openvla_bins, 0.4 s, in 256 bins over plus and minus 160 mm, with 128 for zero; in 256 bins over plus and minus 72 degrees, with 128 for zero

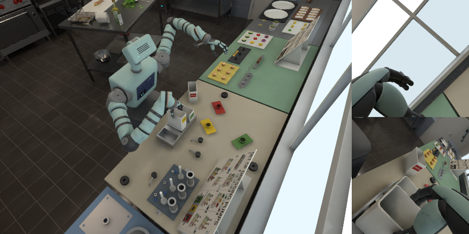R 3 -21 1151, 5 74 67, 58 -57 58, 53, tips 13 6 104, 20 71 105, 5 71 105. L 290 -410 1247, 53 75 41, -65 5 76, 63, tips 13 -2 105, 20 -77 106, 6 -78 105. Base. Camera 1019, -7 -64 -77

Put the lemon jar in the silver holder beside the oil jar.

127 124 133 129 128 128 120 128 128 128 128 128 128 128 128 128 128 128 128 128 128 128 201 128 128 128 128 128 128 128 128 128 128 128 128
